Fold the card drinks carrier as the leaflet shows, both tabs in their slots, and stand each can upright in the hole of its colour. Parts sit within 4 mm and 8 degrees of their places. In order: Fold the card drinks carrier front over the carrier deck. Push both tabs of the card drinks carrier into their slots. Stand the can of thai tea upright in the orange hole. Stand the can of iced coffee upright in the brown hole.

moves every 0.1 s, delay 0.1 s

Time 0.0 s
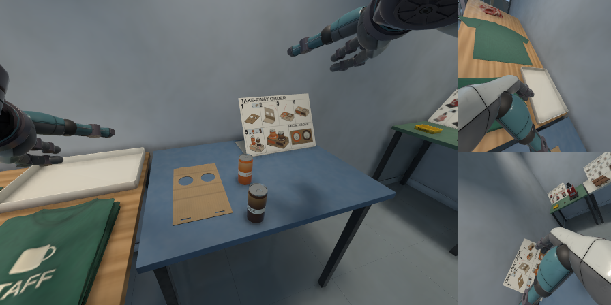C529 R553501365456535583590515541119t521486652i530630654m506630655e651522279 L416543336516552584594465503119t521513652i530370654m506370654e359465221 E495529

hold
R500499500 L500499500
R500495499e498502503 L500495500e507487497
R500489499e497502506 L500490499e513476494
R501485499e497497506 L501484499e514470494
R501481499e497492504 L500481499e514468494
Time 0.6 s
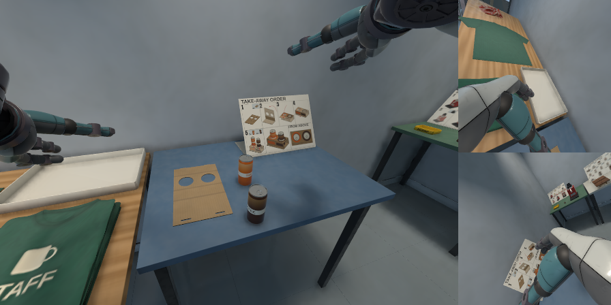C529 R553500365456535583590515541119t521486652i530630654m506630655e650524281 L416543337517552584594465503119t521513652i530370654m506370654e362463220 E495529

R500477499e496488504 L499476500e514465493
R499474500e495486505 L499473500500500500500e515464492
R499472500501500500500e495484504 L500472499e514465491
R500474500e496484502 L501475499e512468494
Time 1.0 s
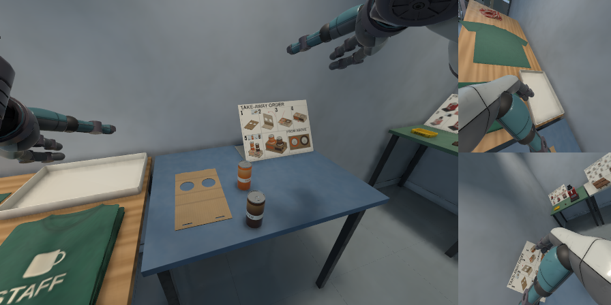C529 R553499367456535583590515541119t521486652i530630654m506630655e648528285 L416542339516552584594465503119t521513652i530370654m506370654e367457219 E495529

R500476500e497483502 L500476500e510470495
R500477500e497482501 L500477500e510471496
R500477500e497482501 L500477500e509472496
R500478500e498482500 L500478500e508473497
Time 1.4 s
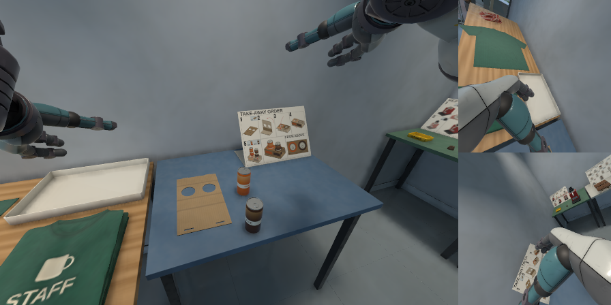C529 R552498370456534583590514541119t521486652i530630654m506630655e647530288 L416541341517552584594465503119t521513652i530370654m506370654e371454218 E495529

R500477500e498482500 L500477500501500500500e508473497
R500478500e498481500 L499478500e508473497
R500477499e498481500 L500477500e508472497
R500476499e498480499 L500476500e509471497
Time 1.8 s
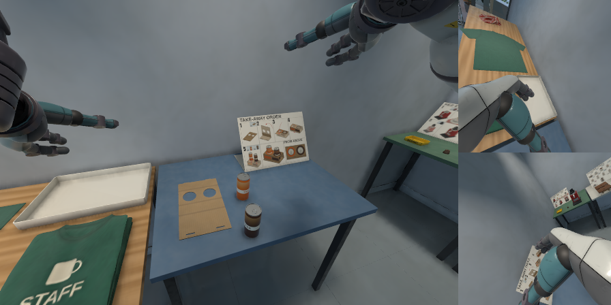C529 R552498372456534583590514541119t521486652i530630654m506630655e645532290 L415541343517551584594465503119t521513652i530370654m506370654e374452219 E495529

R500477499e499479498 L500477499e509471497
R500477500e499479498 L500477499e509472497
R500478500e499480498 L500477500e508472498
R500476499e499479497 L500476500e509471498
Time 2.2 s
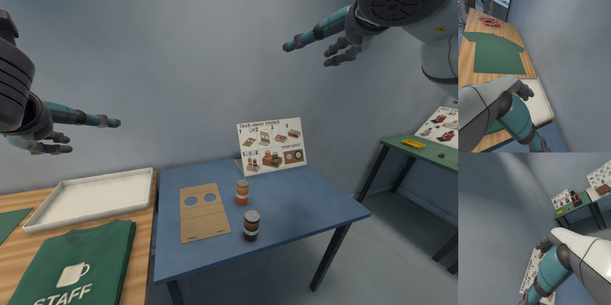C529 R552498374456534583590514541119t521486652i530630654m506630655e645533292 L415541346517551584594465503119t521513652i530370654m506370654e377450221 E495529

R500476499e499478497 L500476499e509471498
R500475499501500500500e498477497 L500475499e510470497
R500476499e499478496 L500476499e510470498
R500476499e499477495 L500476499e509470499
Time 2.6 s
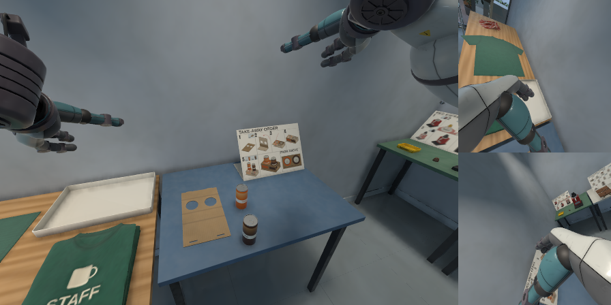C529 R552499378456534583590514542119t521486652i530630654m506630655e644535295 L415542349517551584594465503119t521513652i530370654m506370654e381449223 E495529

R500477500e499476493 L500477500e506472500
R500478500e499476493 L500478500e504474501
R500479500e498478492 L500479500e502477501
R500480500e498479492 L500479500e500478501
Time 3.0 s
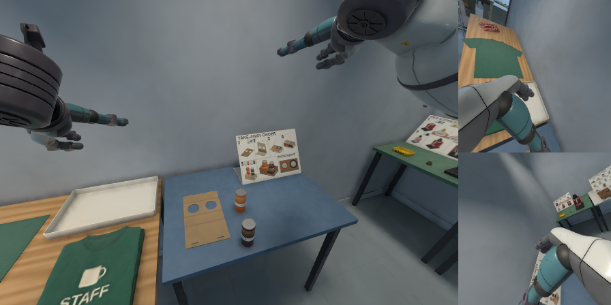C529 R551501383456534583590514542119t521486652i530630654m506630655e643537298 L414544355517551584594465503119t521514652i530370654m506370654e383449229 E495529

R500483501e498479491 L500483500e500479504
R500488502499500500500e499481489 L500488501e500481507
R500495503e498489493 L500494502499500500500e500488507
R500502504499500500500e497498498 L500500502
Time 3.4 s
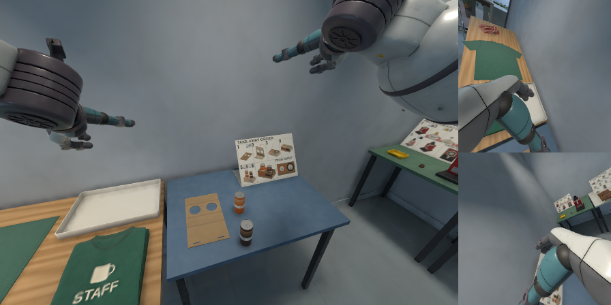C529 R551505392456534583590514542119t521486652i530630654m506630655e641540303 L414548364516551584594465503119t521513652i530370654m506370654e383452238 E495529

R499506504499500500500e497504503 L499505502
R500500502 L499500502500500500500
L500496500
hold
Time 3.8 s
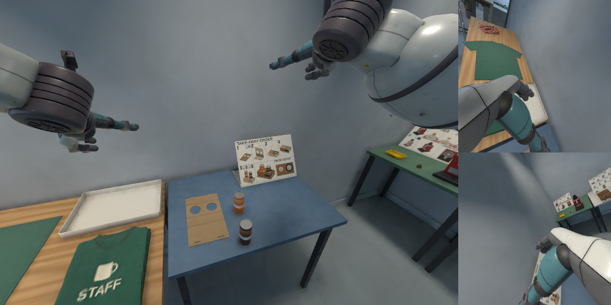C529 R550509396456535583590515541119t521486652i530630654m506630655e641543304 L414552366517553583594465503119t521514652i530370654m506370654e382453242 E495529

hold
B500500503
B502501514
R499499501 L499500501 B505502529
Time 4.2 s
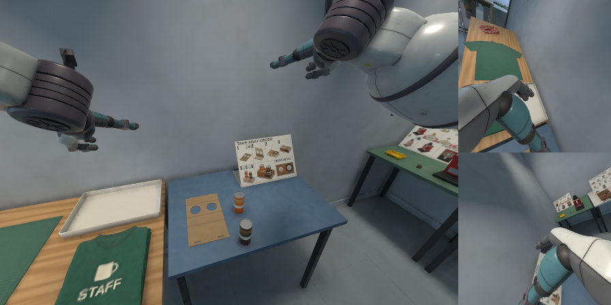C529 R551508395456535583590515541119t521486652i530630654m506630655e641543304 L414551366516552584594465503119t521514652i530370654m506370654e382453243 E495529

B507503544
B509504557
B510505567
B511505573
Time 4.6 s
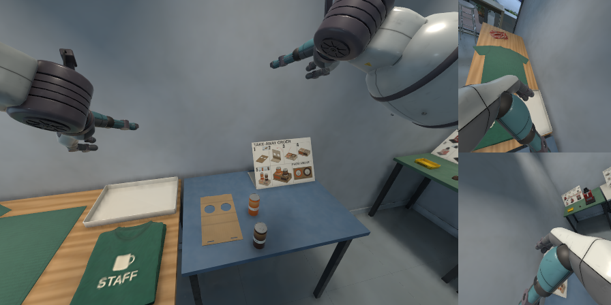C529 R550508395456535583590515542119t521486652i530630654m506630655e640542304 L413551366516552584594466503119t521514652i530370654m506370654e382453242 E495529

B512505576
B512505576
B511505572
B510505564
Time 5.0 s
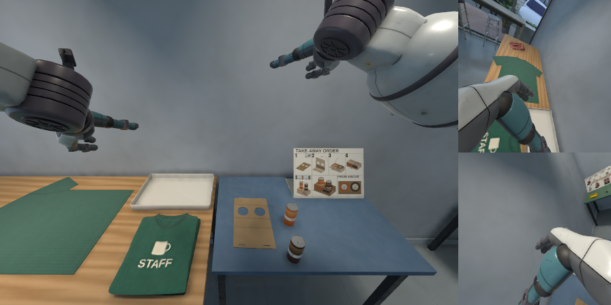C529 R550508395456535583590515541119t521486652i530630654m506630655e641542304 L414551366517552584594465503119t521514652i530370654m506370654e382453242 E495529

B508504553
B506503540
B504501526
hold
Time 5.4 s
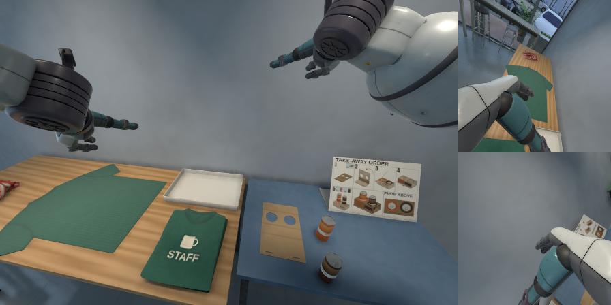C529 R550508395456535583590515541119t521486652i530630654m506630655e641542305 L414551366517552584594465503119t521514652i530370654m506370654e382453241 E495529

hold
hold
hold
hold
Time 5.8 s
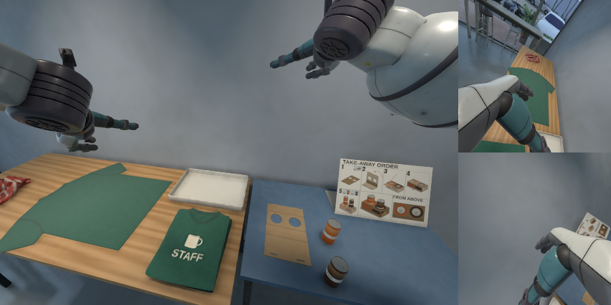C529 R550508395456535583590515541119t521486652i530630654m506630655e640542304 L414551366517552584594465503119t521514652i530370654m506370654e382453242 E495529

hold
hold
hold
hold
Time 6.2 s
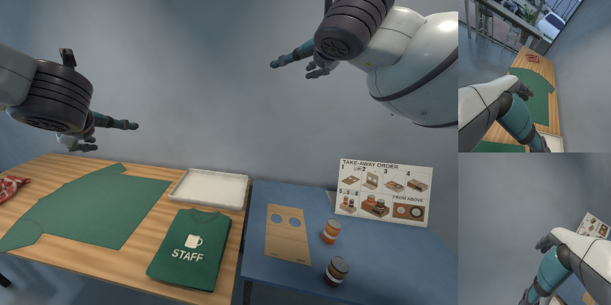C529 R550508395456535583590515541119t521486652i530630654m506630655e641542304 L414551366517552584594465503119t521514652i530370654m506370654e383453242 E495529

R501500500 E497502
L500500500 E479513
E448532
E415552
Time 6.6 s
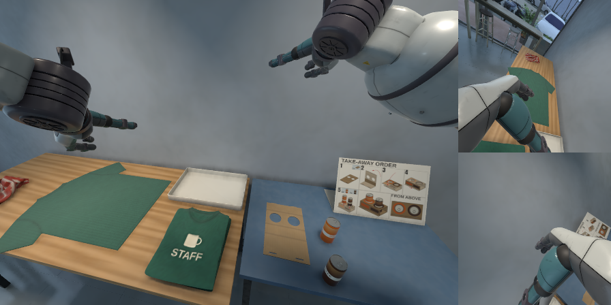C530 R548508396455535582589515543119t521486652i530630654m506630655e639542307 L411551365515552584594466505119t521514652i530370654m506370654e382453240 E494530

E393566
E391567
E411555
hold
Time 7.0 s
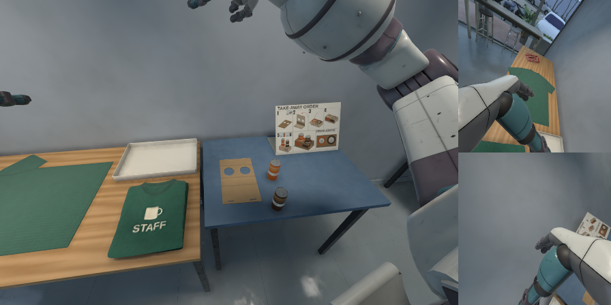C543 R482503404428535560567515573119t521486652i530630654m506630655e600537354 L367546324483552583585465539119t521514652i530370654m506370654e386448197 E473543

hold
hold
hold
hold
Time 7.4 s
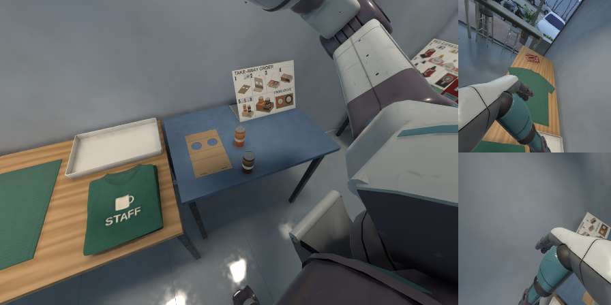C550 R449500398418535545552515584119t521486652i530630654m506630655e575535372 L351543299468552579577465554119t521514652i530370654m506370654e394445178 E462550

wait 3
Li498500500m500512500
Li495500500m500542491
Li493500499m501567464
Li494500499m502560445
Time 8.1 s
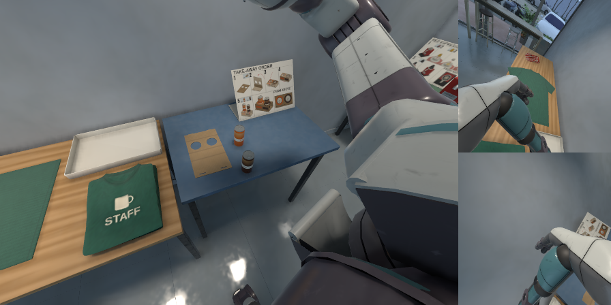C550 R449500398418535545552515584119t521486652i530630654m506630655e575535372 L351543298467552579576465555108t521514652i527371653m506399651e394445178 E462550

Lm501532454
Lm500509474
Lm501503491
Lm501501495
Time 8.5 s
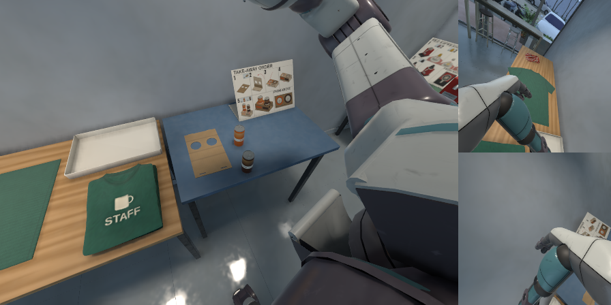C550 R449500398418535545552515584119t521486652i530630654m506630655e575535372 L351543298467552579576465555085t521514652i522371653m508445597e394445178 E462550

Lm501500497
R499501500
R498502499499499500500
R496504498498498501500
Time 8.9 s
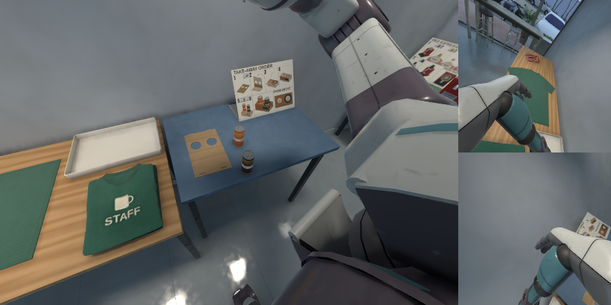C550 R449501398418535545552515584119t521486652i530630654m506630655e575535372 L351543298467552579576465555085t521514652i522371653m509446593e394445178 E462550

R494505497497496501500
R492507496496495501500
R490508495494494502500e502501500
R488510493493493503500e502500499
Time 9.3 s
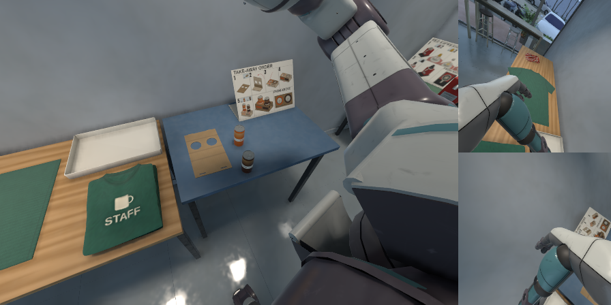C550 R446503396415536538547520586119t521486652i530630654m506630655e574536372 L351543298467552579576465555085t521514652i522371653m509445593e394445178 E462550

R487511491492492503500
R485511489491491503500
R484514487490490504500e501506500
R483514485489490505500e503505500
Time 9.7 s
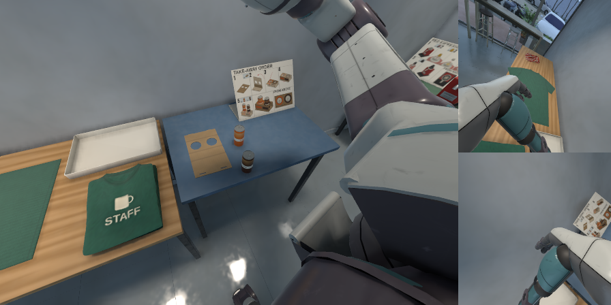C550 R439508392409535524536532588119t521486652i530630654m506630655e575537373 L351543298467552579576465555085t521514652i522371653m509445593e394445178 E462550

R483512483487489506500e503505499
R482511480485488507500e502507499
R483510478484488508500e503508499
R483509477482488509500e503510500
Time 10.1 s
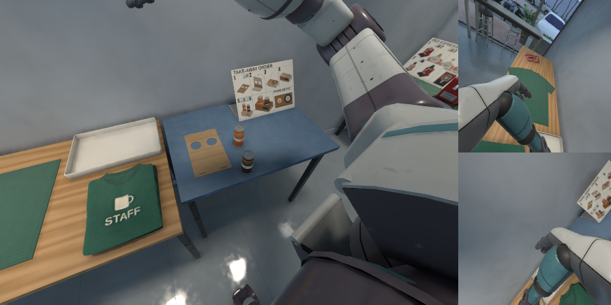C550 R432513384404529503518551584119t521486652i530630654m506630654e575540372 L351543298467552579576465554085t521514652i522371653m509445593e394445178 E462550

R484506476481487510500e504509499
R485502474479487511500e504508499
R487497473478488512500e504507498
R488494474476488512500e503510499
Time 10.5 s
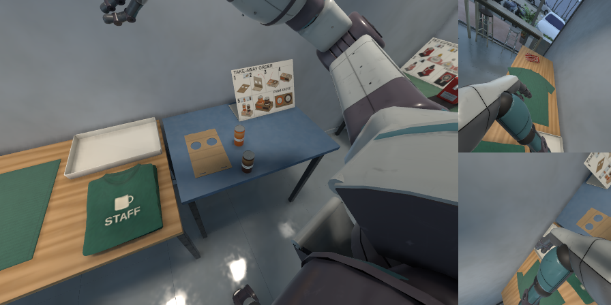C550 R424513371403509479493576565119t521486652i530630654m506630654e577544372 L351543298468552579576465555085t521514652i522371653m509445593e394445177 E462550

R490489476474489514500e504510498
R492486479472490514500e504512499
R495480483471491515500e505512498
R498476488469492516500e505512498
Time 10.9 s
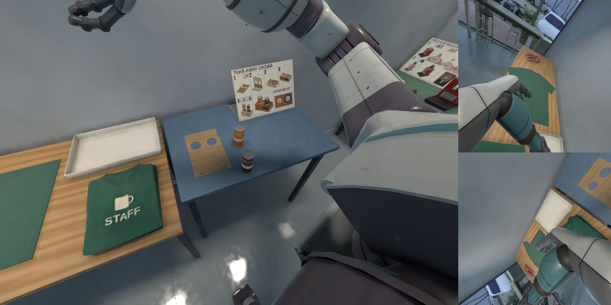C550 R421507362407484468472590535119t521486652i530630654m506630654e577547372 L351543298467552579576465554085t521514652i522371653m509445593e394445178 E462550

R500472495467494517500e506512498
R503469502466495518500e505514498
R505465508466496519500e504514497
R506466514466498520500e503514497
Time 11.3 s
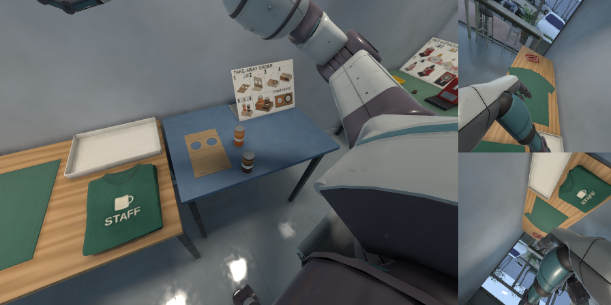C550 R422494361417448477449586490119t521486652i530630654m506630654e579552371 L351543298467552579576465554085t521514652i522371653m509445593e394445177 E462550

R506469520468500520500e502515498
R507476525470502520500e500516498
R508479529472504519500e499516498
R510485533472506518500e499516498
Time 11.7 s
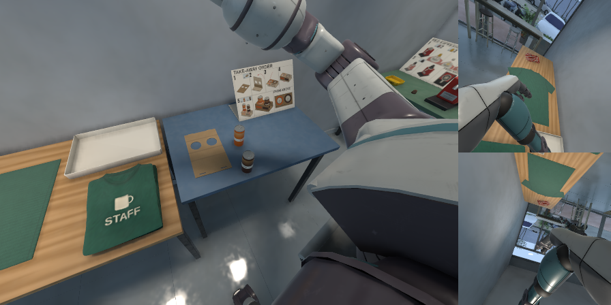C550 R425481371435424507429557458119t521486652i530630654m506630654e580557370 L351543298467552579576465554085t521514652i522371653m509445593e394445178 E462550

R512493538471508517500
R514500543471510516500
R516507546471511515500e499517497
R517517548470511513500e497519497
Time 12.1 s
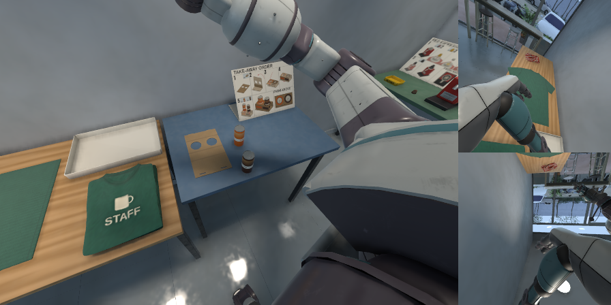C550 R431478389457422544415520452119t521486652i530630654m506630654e581561369 L351543298467552579576465554085t521514652i522371653m509445593e394445177 E462550

R517527550469512511500e498518497
R518535549469514509500e499515497
R520542546469515507500e499514497
R522551542469516506500e500513497
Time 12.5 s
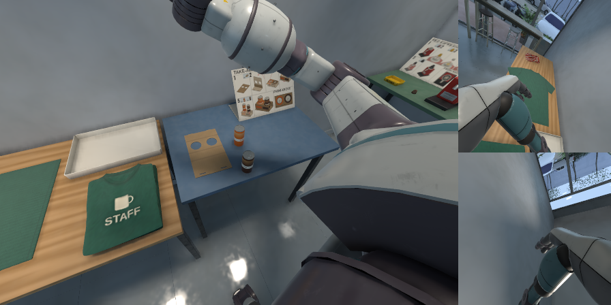C550 R440491411478443580407488466119t521486652i530630654m506630654e580568368 L351543298467552579576465554085t521514652i522371653m509445593e394445177 E462550

R522559538469516504500e500513497
R523563532470516502500e499513496
R524567526470516500500
R526570519470516499500
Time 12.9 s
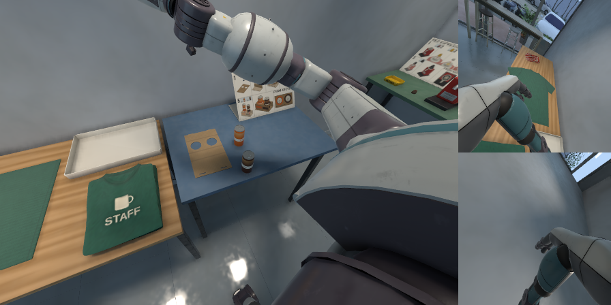C550 R452521428502486599403475499119t521486652i530630654m506630654e581575366 L351543298467552579576465554085t521514652i522371653m509445593e394445178 E462550

R526573513470516498500
R526576508468516499500
R524580505463517504500e493513498
R519578504460517511500e491512499
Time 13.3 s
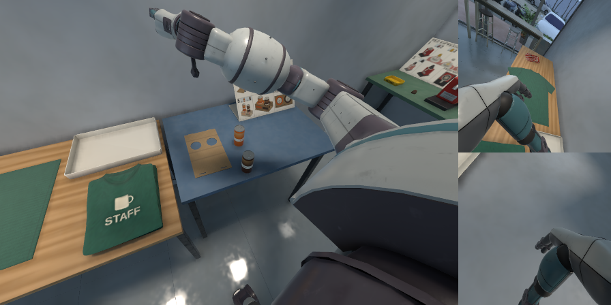C550 R462549431520523595405480525119t521486652i530630654m506630654e581579365 L351543298467552579576465554085t521514652i522371653m509445593e394445178 E462550

R511569502461518516500e488511500
R505557500465518518500e487510500
R501546497470517518500e488508500
R500541495473517517500e490508499
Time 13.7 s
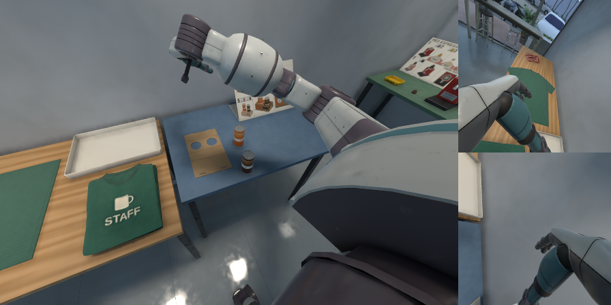C550 R467578430529571564420481557119t521486652i530630654m506630654e578584364 L351543298467552579576466555085t521514652i522371653m509445593e394445177 E462550

R500537493475517515500e491508499
R500532493477518513500e491507499
R499530491478517512500e491507500
R498526491480516511500e492506500
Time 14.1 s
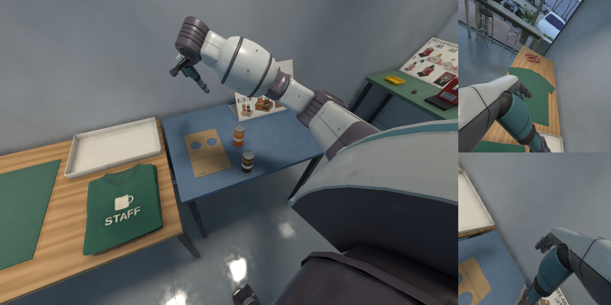C550 R466596425521595525443492582119t521486652i530630654m506630654e573588364 L351543298467552579576466555085t521514652i522371653m509445593e394445178 E462550

R499523491481516509500e493506499
R499519491483515508500e493505499
R499518490484514506500e494505499
R499517490485513505500e495505499
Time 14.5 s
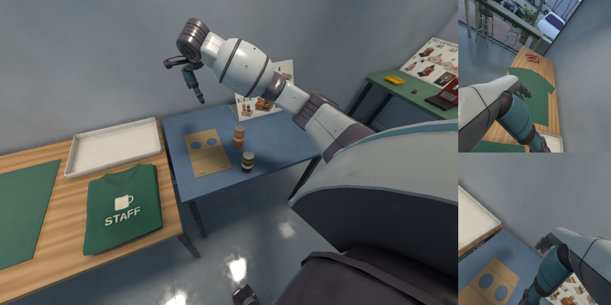C550 R465603421513599500460505592119t521486652i530630654m506630654e571589363 L351543298467552579576465555085t521514652i522371653m509445593e394445178 E462550

R499513492487512504500e495504499
R499511493489511504500e496503499
R499510493490510503500e496504499
R499508494491508502500e496503500
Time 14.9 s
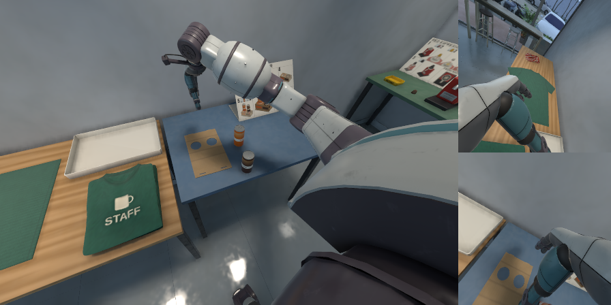C550 R464609416505598480475520595119t521486652i530630654m506630654e569591363 L351543298467552579576465555085t521514652i522371653m509445593e394445178 E462550

R499506495493506502500e497502500
R499505496495505501500e498502500
R500503497496504501500e498501500
R500502498497503500500
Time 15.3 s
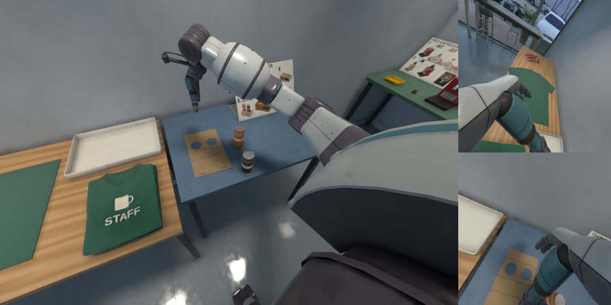C550 R464611414500596471483529594119t521486652i530630654m506630654e568592363 L351543298467552579576465555085t521514652i522371653m509445593e394445177 E462550

hold
hold
R500500500500500500500
R500500500
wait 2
L499500499
L498500498501499499500
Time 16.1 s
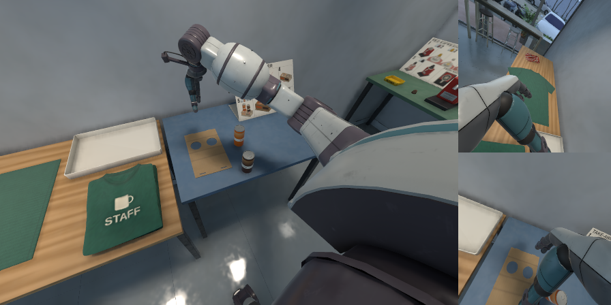C550 R464612413500595469485531594119t521486652i530630654m506630654e567593363 L351543298467552579576465555085t521514652i522371653m509445593e394445178 E462550

L497500495503498498500
L495500492504496497500e499502491
L494500489505495496500e500502489
L493499488506494495500e499503486
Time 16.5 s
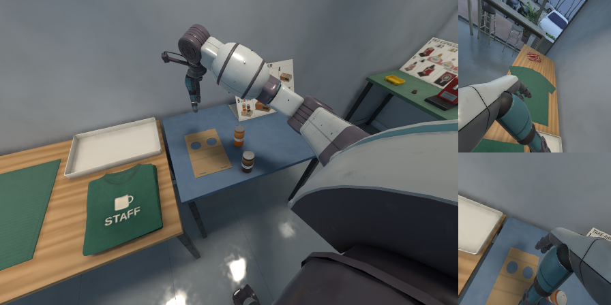C550 R464612413500595469485531594119t521486652i530630654m506630654e567593363 L350543296466551579574462556085t521514652i522371653m509445593e393446175 E462550

L492500486508493494500e497505483
L490501483509492493500e498506481
L489502481510491492500e497508478
L489503479511489491500e496510475
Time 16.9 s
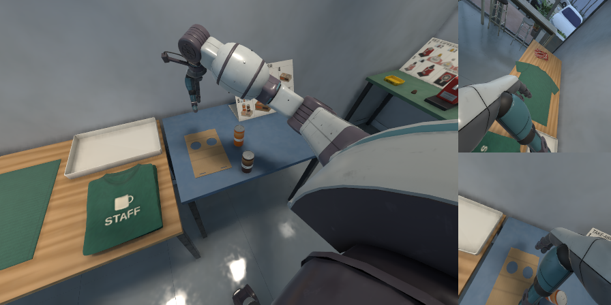C550 R464612414500595469485531594119t521486652i530630654m506630654e567593363 L346543291463545581565450557085t521514652i522371653m509445593e392448168 E462550

L490504478512488490500e496512473
L490506476513488489500e496514471
L490508475515487488500e495516469
L491509475516486487500e495517468
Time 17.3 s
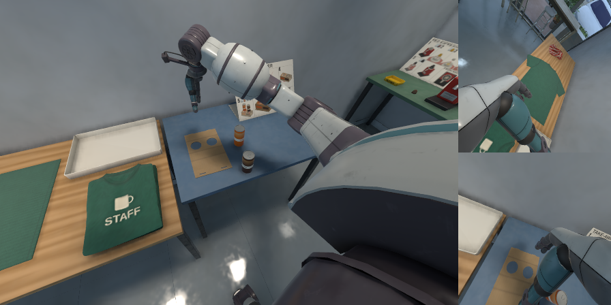C550 R464612413500595469485531594119t521486652i530630654m506630654e568593363 L342544281455537582547432556085t521514652i522371653m509445593e391453157 E462550

L493512475516485485500e494520469
L494515475517484483500e494523467
L497517477518484482500e494526467
L499520478518483481500e493529468
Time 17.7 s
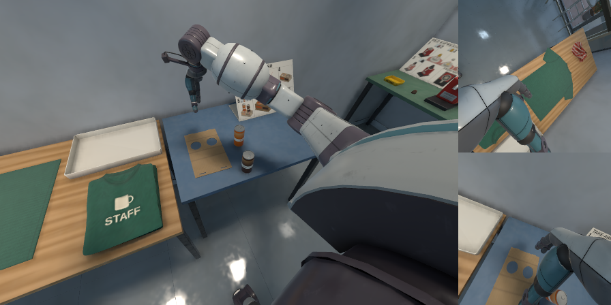C550 R464612413500595469485531594119t521486652i530630654m506630654e567593363 L338549271445528579520413544085t521514652i522371653m509445593e388462143 E462550

L502522480518483480500e492532469
L505524483519483479500e492535469
L509526487519483477500e491537471
L514529491519483475500e490541474
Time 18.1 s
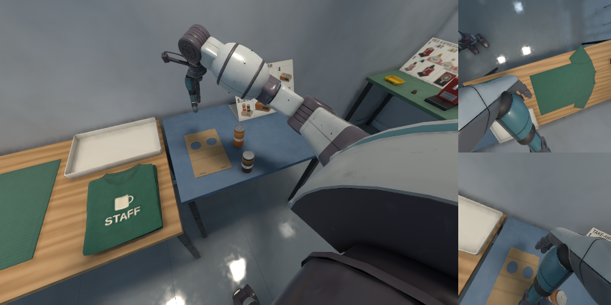C550 R464612413499595469485531594119t521486652i530630654m506630654e567593363 L339559262433525570481403516085t521514652i522371653m509445593e384479127 E462550

L518528495519483474500e490543476
L522529500519484473500e489544479
L526528504518485472500e488547482
L530528508517485470500e486550486
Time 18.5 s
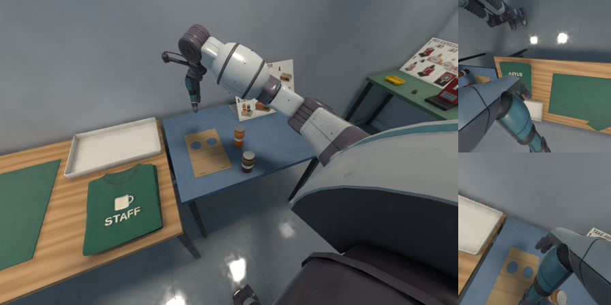C550 R464612413500595469485531594119t521486652i530630654m506630654e568593363 L345570260428532562450415486085t521514652i522371653m509445593e381492120 E462550

L533527513515486469500e484552491
L534524517514486468500e484550496
L535523519512487468500e484550501
L534520520510487469500e484549505
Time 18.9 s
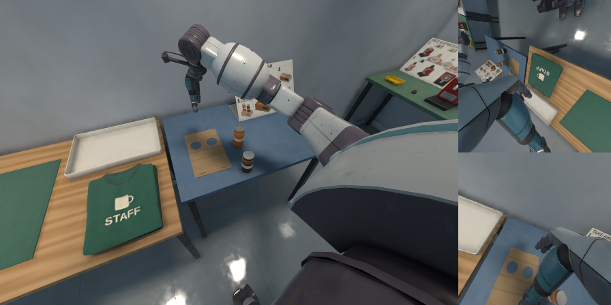C550 R464612413500595469485531594119t521486652i530630654m506630654e567593363 L358582264433550555426449456085t521514652i522371653m509445593e374513116 E462550

L533519521507487469500e483548509
L530518521504486470500e482547515
L526520521501486470500
L521517521500485472500
